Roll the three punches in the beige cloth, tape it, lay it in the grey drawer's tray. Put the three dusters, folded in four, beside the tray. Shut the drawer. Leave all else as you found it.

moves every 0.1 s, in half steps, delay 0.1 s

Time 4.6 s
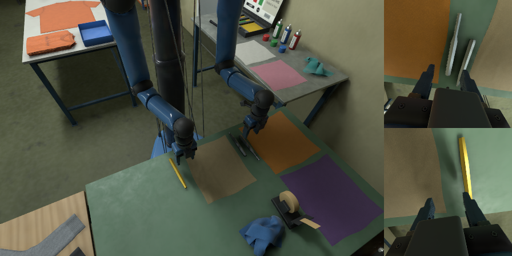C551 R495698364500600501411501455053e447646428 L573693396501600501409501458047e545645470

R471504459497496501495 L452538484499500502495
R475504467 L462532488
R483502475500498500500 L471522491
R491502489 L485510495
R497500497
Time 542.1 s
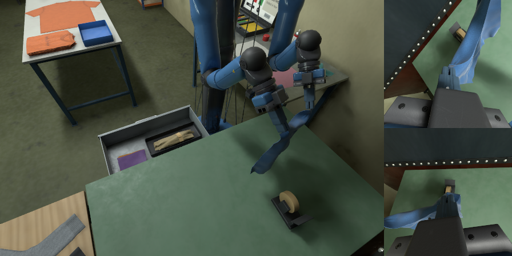C551 R574619345544564438419498441002e526637435 L612628378512572432425552541002e611641474

R522514492504504501500 L545496480502514480500
R522514494504504501500 L543496480502514480500
R522514494504504501500 L543498480504514480500
R520514494504504501500 L540502481504514480500
R519516496504504503500 L538508483504514480500
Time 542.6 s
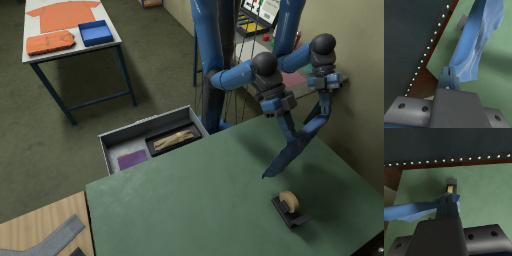C551 R580623343541567439417499444002e530635433 L624627372516571432442563552002e614640470

R519518497504504503500 L536510484506514481500
R519520497504504501500 L535510486506514481500
R519520497504504501500 L534508484506514481500
R517520497504504501500 L534510484505514483500
R517518497504504501500 L533510486505514483500
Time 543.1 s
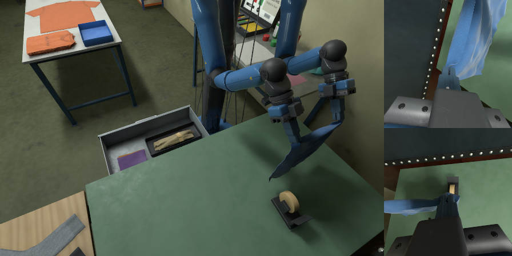C551 R586628341538570440415500447002e533634433 L634630367520571433462569562002e617639467

R515514499502504500500 L529508489505512485500
R511508498 L520506494504508489500
R504504499 L509502498
R500500500502500500500
L500498500500500500500
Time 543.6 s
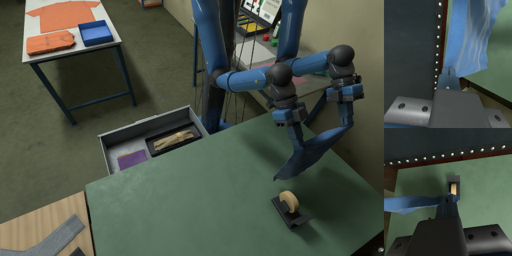C551 R589632341536571440414501449002e534634433 L641632364522572434476570568002e619638466

hold
L500500500
hold
hold
hold
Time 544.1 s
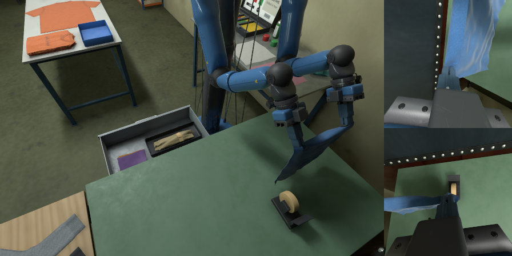C551 R589632341536572441414501449002e534634433 L640632364522572434476570568002e619638466

hold
hold
hold
hold
hold
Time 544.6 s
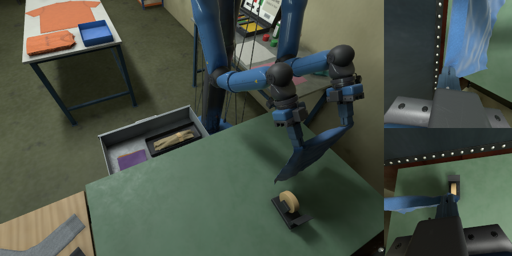C551 R589632341536572441414501449002e534634433 L640632364522572434476570568002e619638466

hold
hold
hold
hold
hold
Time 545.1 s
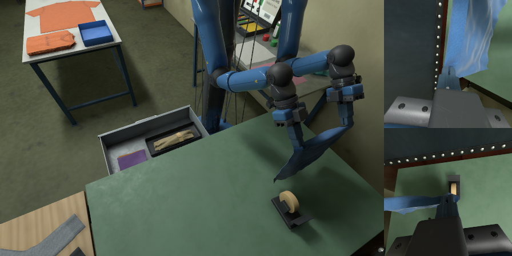C551 R589632341536572441414501449002e534634433 L640632364522572434476570568002e619638466

hold
R499510506500500502500 L499508504504502499500
R496522509501502504500 L497518507509504498500
R493536513503502505500 L493530513515504497500
R490546519503502505500 L493538517517504495500
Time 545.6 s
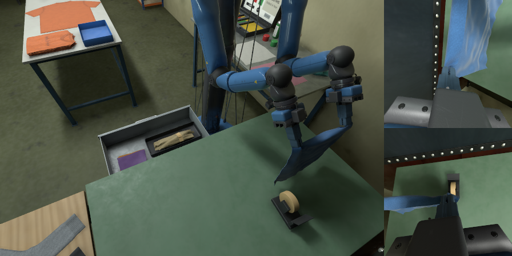C551 R589634341534573441414500450002e534635434 L640634365522574436478568570002e619638466

R485548526504502503500 L492542523515504495500
R484542530504502501500 L488542528511504496500
R485538534506500501500 L484542532507504497500
R485538536506500501500 L483540533506504499500
R483538535506502503500 L485538536506504501500
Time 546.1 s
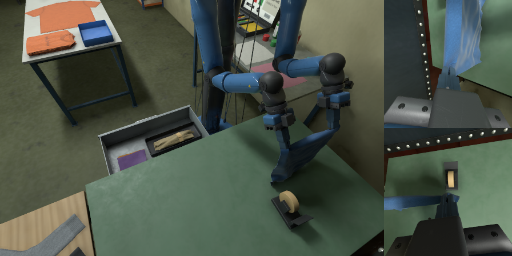C551 R585646348532576443413500451002e530639442 L637645371522580444483560578002e617640471

R483538535506502503500 L485538536506504501500
R483536535506500503500 L483538535506504499500
R483536537506500503500 L481538537506504499500
R483536537506500501500 L480536539506504501500
R483536537508500501500 L482536539506504501500
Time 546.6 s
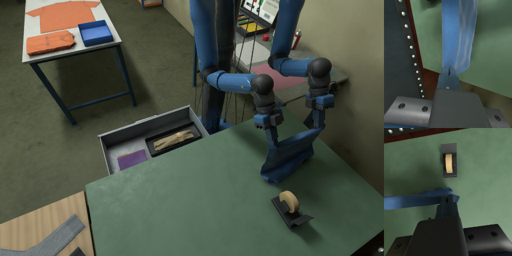C551 R581656358530579447413500451002e524643451 L633656381520583448486555582002e616644482

R481536537507502503500 L483536537506504499500
R483536537506502503500 L483538537508504500500
R483536537506500503500 L483538537508504501500
R483536537506500503500 L483536537506502501500
R483536537506500503500 L483536537506502501500
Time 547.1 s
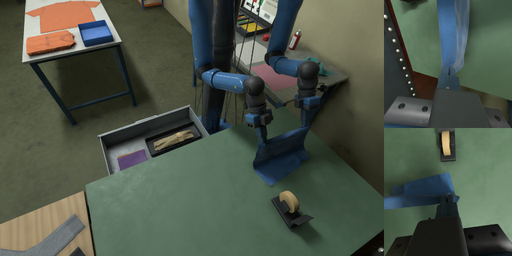C551 R576667369527583452412501452002e519645460 L628666391518586453489549586002e614646493

R483536535506500503500 L482536539506504499500
R483536537507502503500 L482536539506504499500
R483536537507502503500 L483538537506504501500
R483536537507500503500 L483538537508504501500
R483538537509500504500 L482538539512506502500
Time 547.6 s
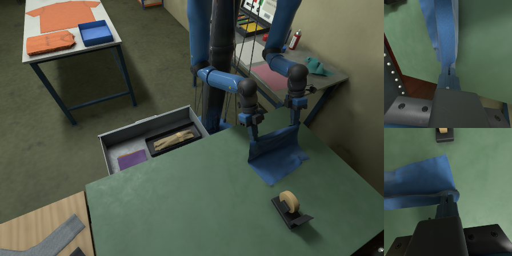C551 R571677379524587456412501453002e514646468 L623676402517589457492545589002e614646504

R483538537511502504500 L481538537512506502500
R483538537511502506500 L481538537512506502500
R481538537511502506500 L482538539512506502500
R483536537511502506500 L482538539510506502500
R482536539511500506500 L483536537510506502500
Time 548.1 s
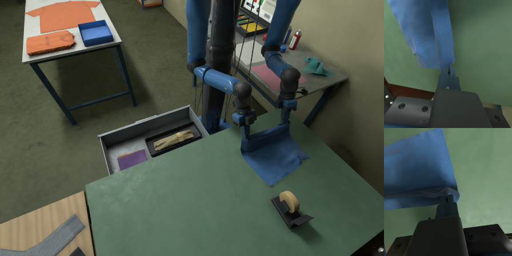C551 R566687389520591465411502454002e510646474 L618687412513593466496535594002e614646511

R482536539511500504500 L482536539512506502500
R480536539511502504500 L482536539512506502500
R480536539513504507500 L480536541514508503500
R480534541515504509500 L480534541515508505500
R480530541517504509500 L480532541515508505500
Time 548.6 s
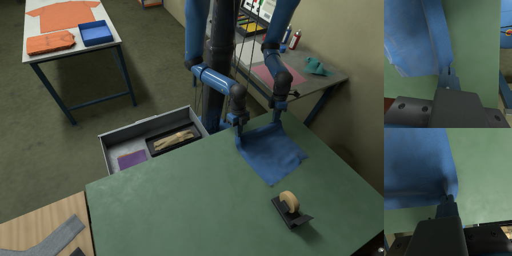C551 R561697400514596475410502456002e506646479 L613697423510597476501524597002e615645517

R485524534515502507500 L485526536513508505500
R489516524509502504500 L489518526509506504500
R493508513506502503500 L493508513506502501500
hold
R500500500
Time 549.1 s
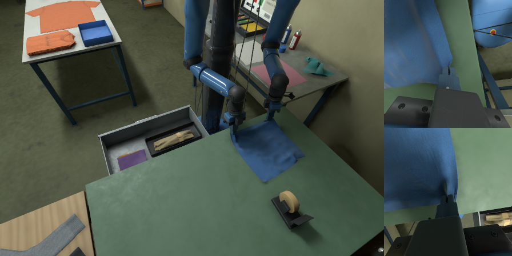C551 R558703408509599485409502458002e505646480 L610703431505599485506514599002e616645519

hold
hold
hold
R500502502502500500500 L500502502502504500500
R499506504504500503500 L499504504504506501500
R501508504507500505500 L500508508508508501500
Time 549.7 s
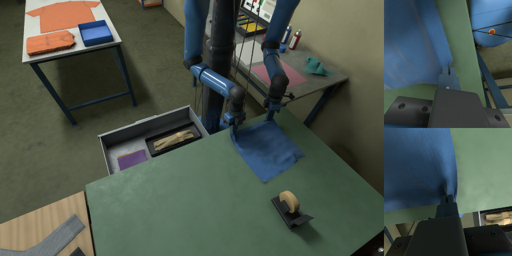C551 R558704408508599486409502458002e505646480 L610704432505599487508513599002e616645519

R501508506509500506500 L500510510509510504500
R499510508509500506500 L500512510509512504500
R499512508509500506500 L500512512510512502500
R501514506509500506500 L500514512510512502500
R500516508509500506500 L500516510509512504500
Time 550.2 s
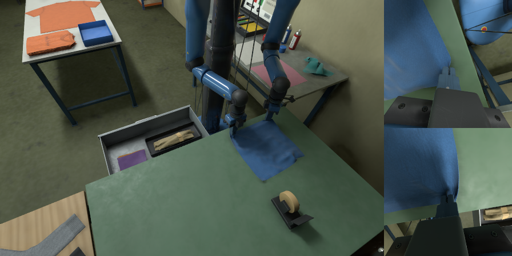C551 R558707410502600495409500459002e507646477 L610707434502600495517505598002e615645517

R499516506509500504500 L500514508507508503500
R499512504506500503506 L501512506506506501506
R500508502 L499508504
R500502500502500500500 L500504502
R500500500
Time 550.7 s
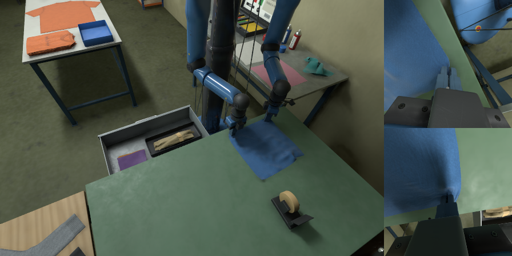C551 R558710411499600500409499458004e509646474 L610710436500600500523500597007e615646515

R500500500500500500506 L500500500500500500505
R498500500 L502500502
R494500499500500500507 L501500504500500500505
R493500497 L501500506
R494500497500500500506 L501498506500500500506
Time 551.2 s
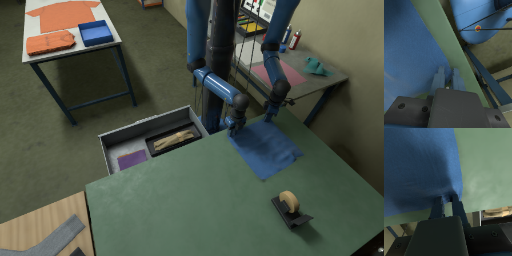C551 R557710411499600500409500458019e509646474 L610710437500600500523500597017e615646516

R494500497 L503498507
R494500499500500500506 L503500507500500500505
R494498499 L503500507
R494498497 L501500506
R493500497 L501500506
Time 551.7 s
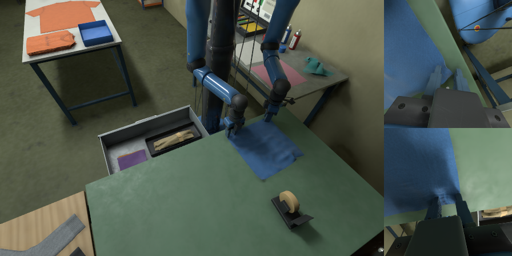C551 R555710410499600500409500458031e509646475 L611710438500600500523500597028e615645518

R494500497 L501500504
L502500502
hold
hold
R498484498500498500500 L500482498500496500500
R499468496498496498503 L501466496500490500503
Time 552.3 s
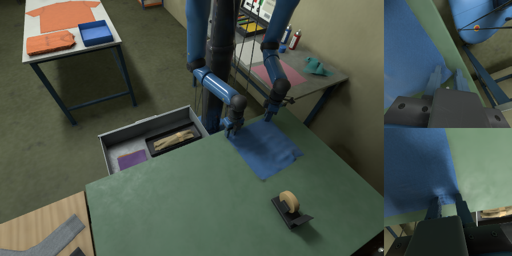C551 R554710409499600500409500458031e509646475 L611710439500600500523500597028e615645519

R501464492498488498500 L503468493500482500500
R505470487500480500500 L503478493500472500500
R508476481500474500500 L506484491500466500500
R508484481500472500500 L506490491500464500500
R510486481500470500500 L506492491500462500500
